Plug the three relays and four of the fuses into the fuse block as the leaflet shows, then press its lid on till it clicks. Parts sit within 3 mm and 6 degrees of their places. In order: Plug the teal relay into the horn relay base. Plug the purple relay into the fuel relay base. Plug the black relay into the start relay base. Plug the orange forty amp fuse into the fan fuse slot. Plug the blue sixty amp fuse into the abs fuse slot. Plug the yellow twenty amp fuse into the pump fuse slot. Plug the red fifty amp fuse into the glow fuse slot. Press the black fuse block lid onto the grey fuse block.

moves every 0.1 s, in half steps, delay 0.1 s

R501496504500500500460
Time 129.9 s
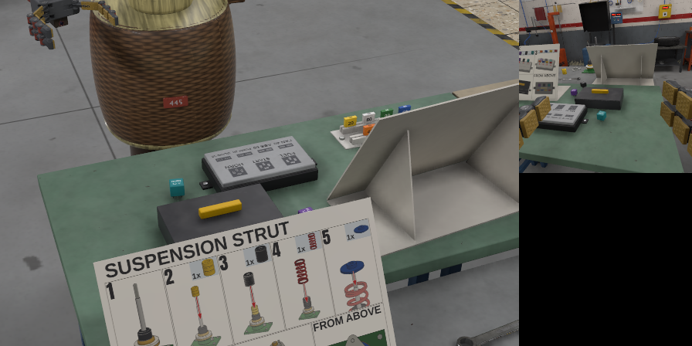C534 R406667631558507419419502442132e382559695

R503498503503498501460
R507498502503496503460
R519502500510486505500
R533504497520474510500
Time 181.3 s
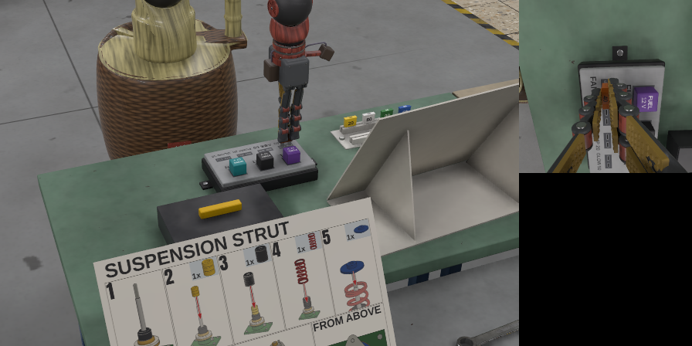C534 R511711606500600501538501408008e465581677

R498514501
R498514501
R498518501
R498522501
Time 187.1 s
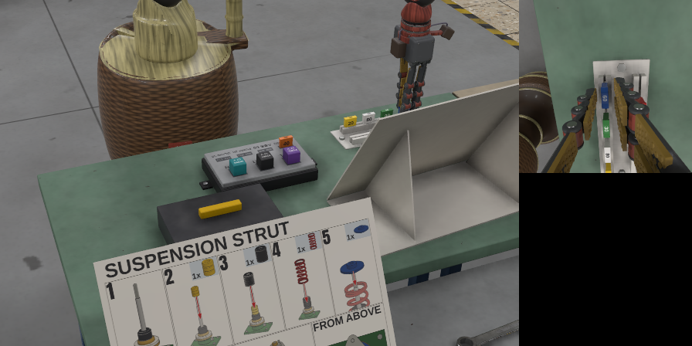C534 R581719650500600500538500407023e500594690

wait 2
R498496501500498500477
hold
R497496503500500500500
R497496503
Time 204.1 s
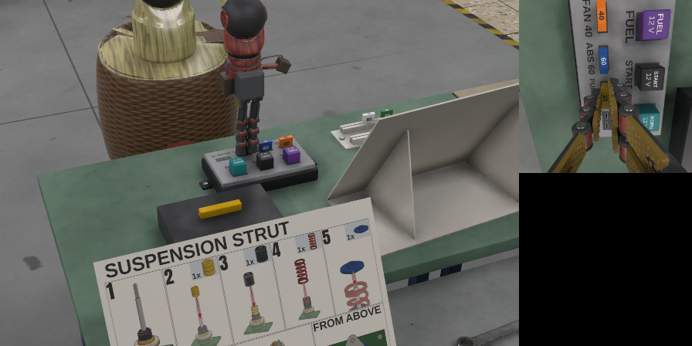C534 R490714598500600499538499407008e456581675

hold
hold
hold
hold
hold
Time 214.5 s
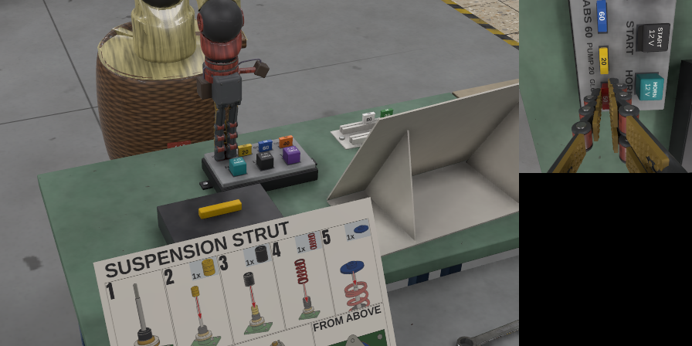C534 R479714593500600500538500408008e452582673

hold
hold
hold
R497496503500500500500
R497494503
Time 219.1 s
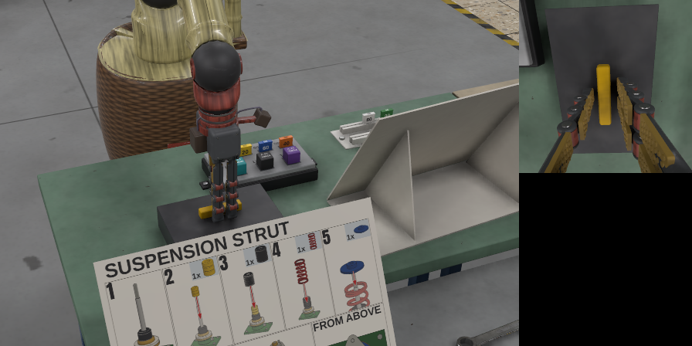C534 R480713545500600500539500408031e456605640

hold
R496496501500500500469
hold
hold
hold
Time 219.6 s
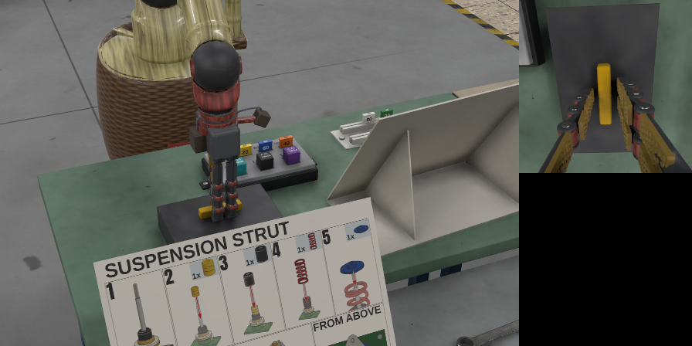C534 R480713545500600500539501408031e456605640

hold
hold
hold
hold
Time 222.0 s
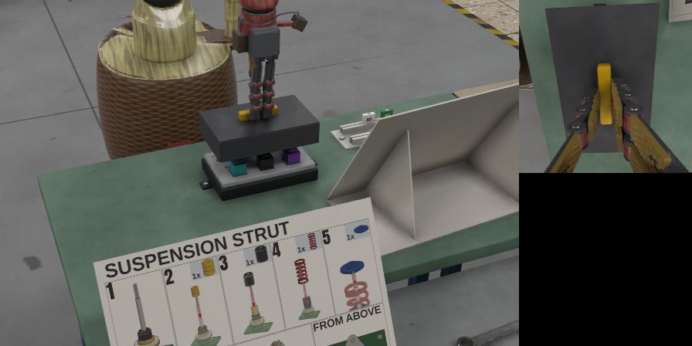C534 R497690594500600499538499408015e456577680

R499552504
R499544503
R499522503497500499500
R497504503
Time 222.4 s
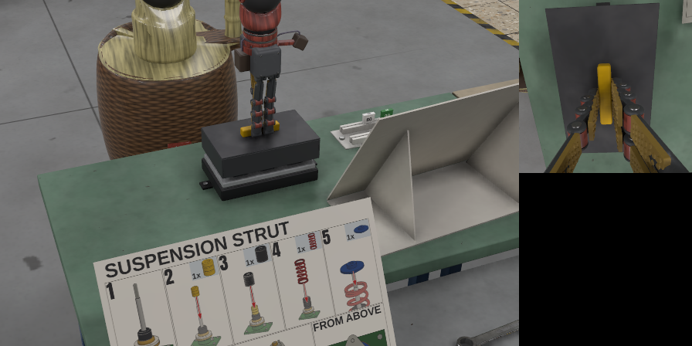C534 R498700594500600500538500408015e457579677

hold
hold
hold
hold
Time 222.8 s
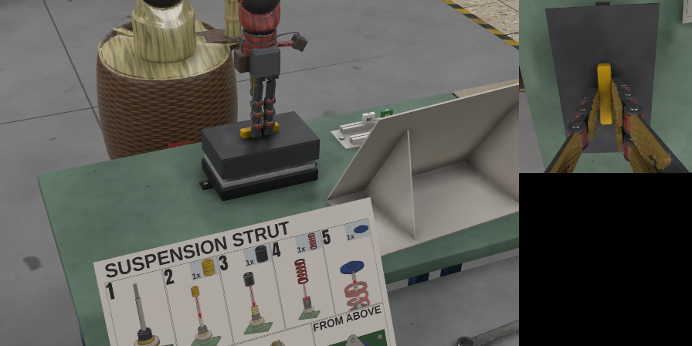C534 R497700594500600499538499408015e457579677

hold
R498498501501500502500
R502502499503500503500
R503504497506500504500
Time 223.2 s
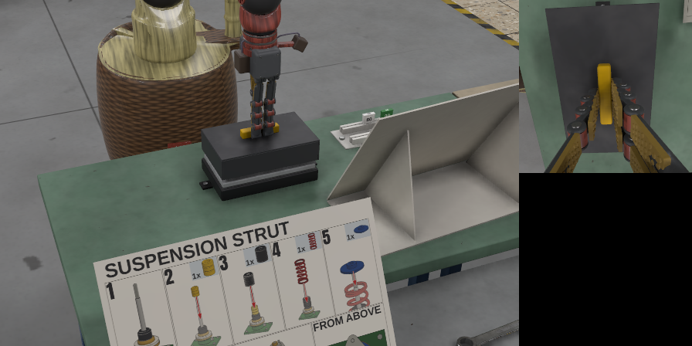C534 R497701594499600500538500408015e457579677

R503506497
R500508500
R497504503
R491500505
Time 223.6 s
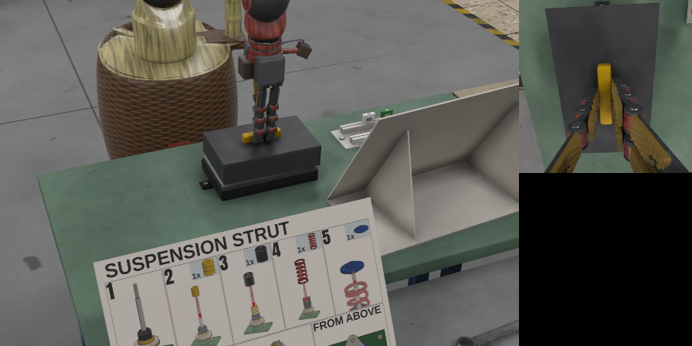C534 R498703594498600502538503408015e459581674

R487500507
R489500506
R493502505499500498500
R495502504499500498500
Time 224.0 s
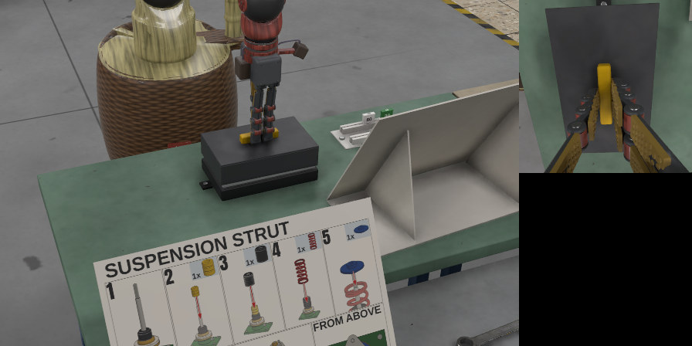C534 R497704594498600501538502407015e458581675

R497506503499500498500
R499508503
R500510500
R500508500
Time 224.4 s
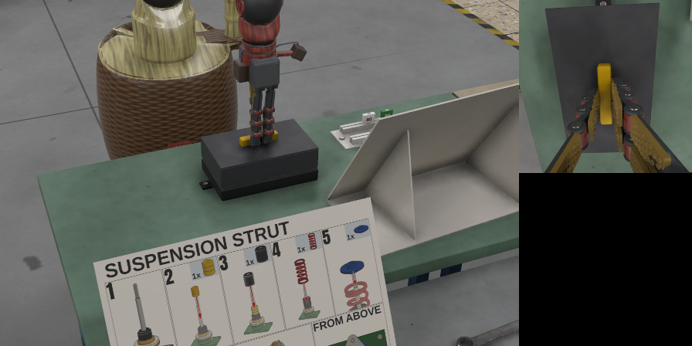C534 R497705594500600500538500407015e458581675

R498508501
R498514501
R498518501
R499524503
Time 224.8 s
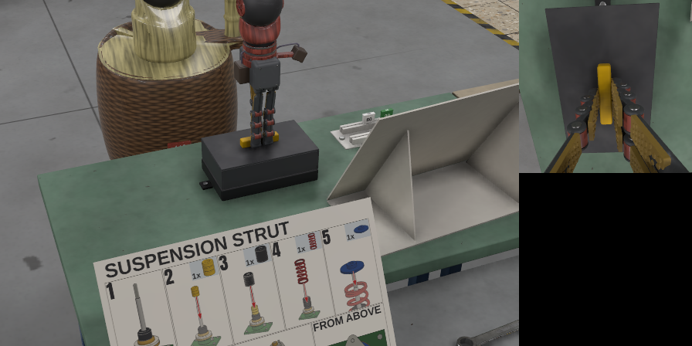C534 R497706594500600500538501407015e459581674

R499528503
R499532503
R500498500
hold
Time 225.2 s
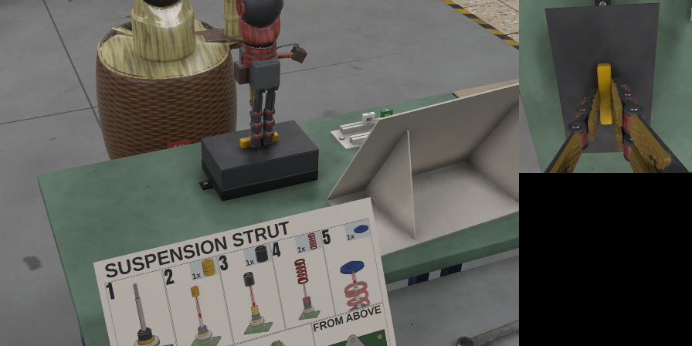C534 R497706594500600500538500407015e459582673

hold
hold
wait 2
R499496503
R499494503
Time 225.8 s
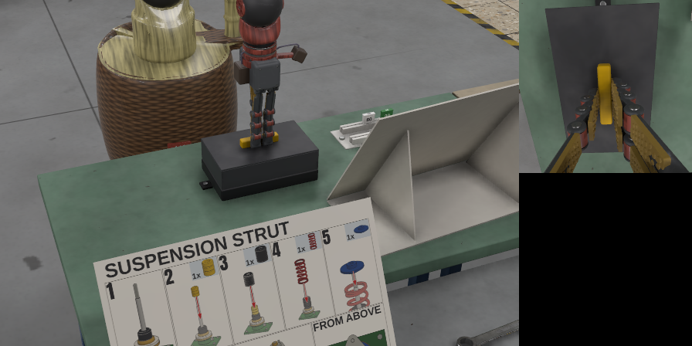C534 R497706594500600501538501407015e459581674

hold
hold
R499494503500500500521
hold
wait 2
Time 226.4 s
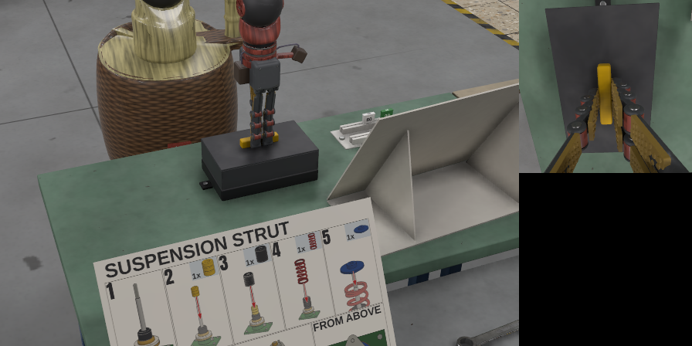C534 R497706594500600501538501407015e458581674

hold
R498496501
hold
hold
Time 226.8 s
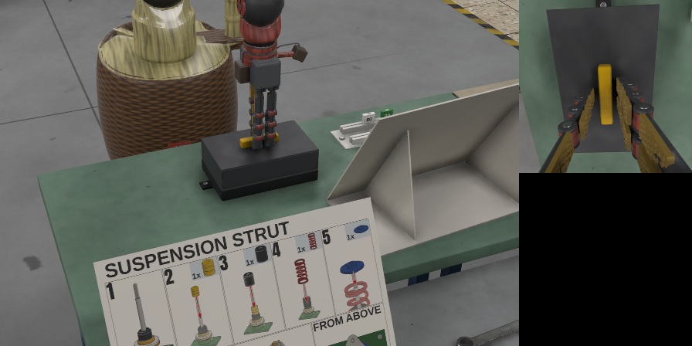C534 R497706594499600501538501407034e458581674

hold
hold
R499492503
R499484503
R498462501
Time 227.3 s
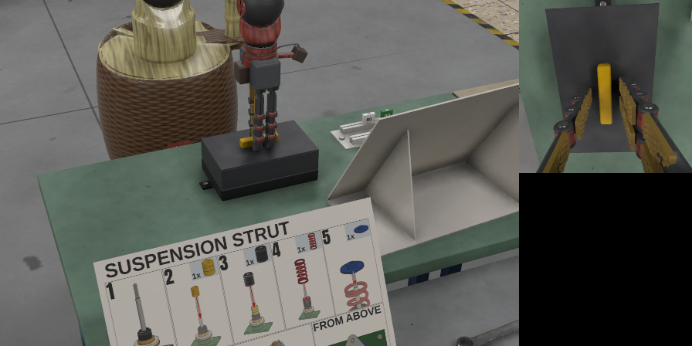C534 R497706594499600501538501407036e458581674

R498430501
R497404503495500498500
R496390506490500495500
R494404508482500491500
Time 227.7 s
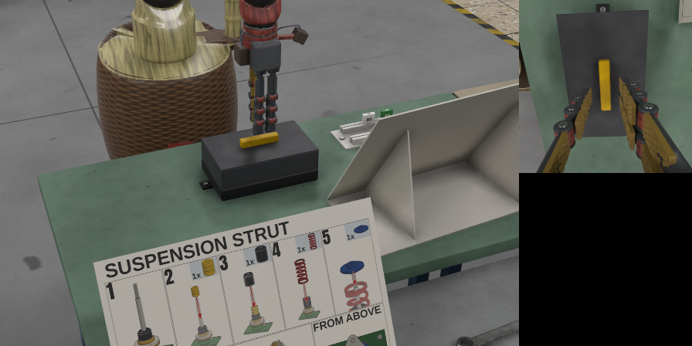C534 R497694594500600499538499407036e456577680

R493430511474500488500
R492462513467500484500
R492480513462500484500
R491492516464500483500
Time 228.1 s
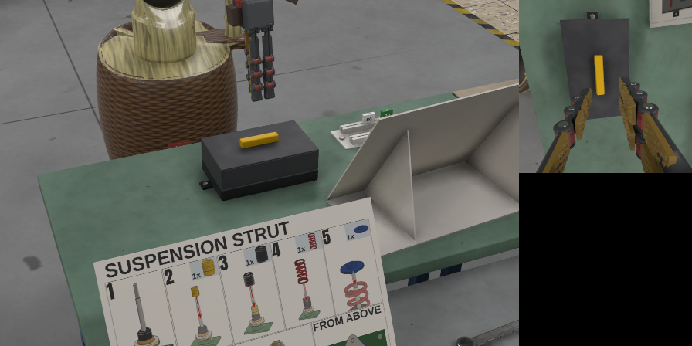C534 R496679596509598482537480409036e448570696

R492496513467500484500
R493498511474500488500
R496496506485500493500
R497498503492500496500
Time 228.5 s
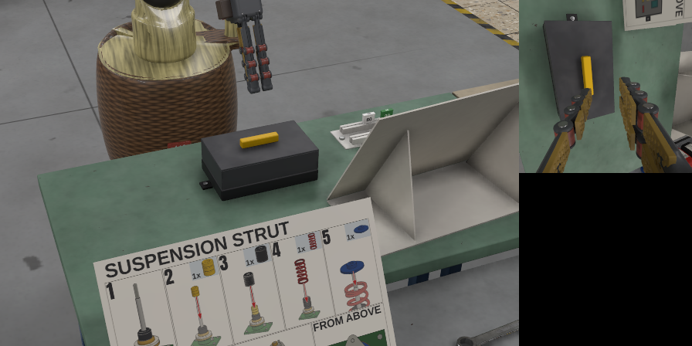C534 R495678599519590460533456417036e441569710

hold
hold
hold
hold
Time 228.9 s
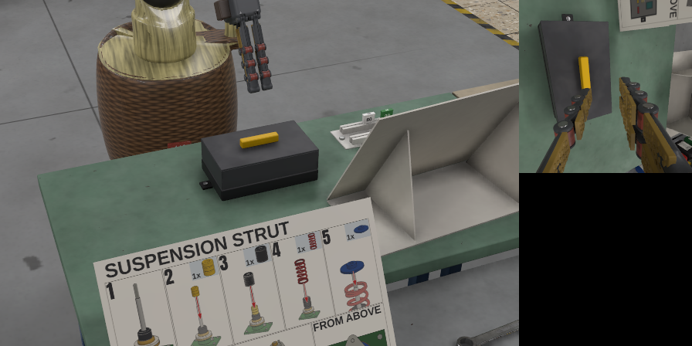C534 R495678599520588457533453418036e440569712

hold
hold
hold
hold
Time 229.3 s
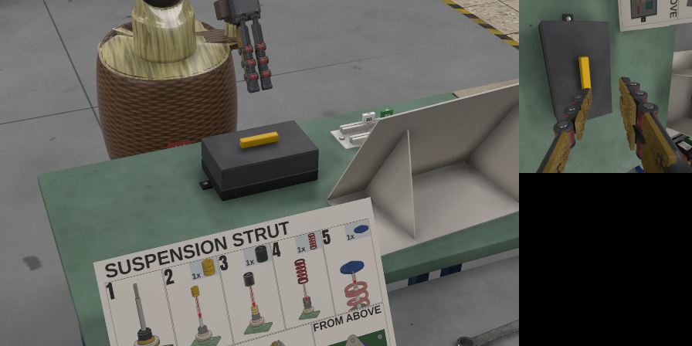C534 R495678599520588457533453418036e440569712

hold
hold
hold
hold
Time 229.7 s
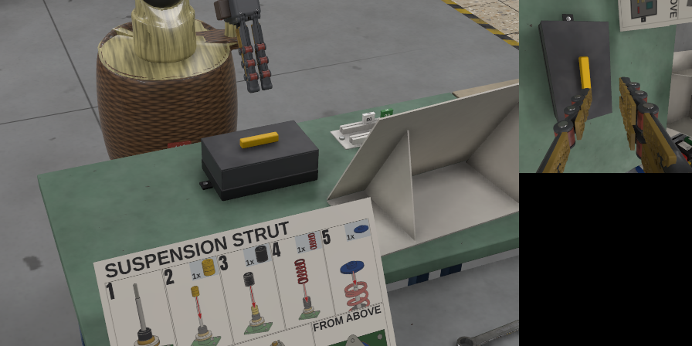C534 R495678599520588457533453418036e440569712

done
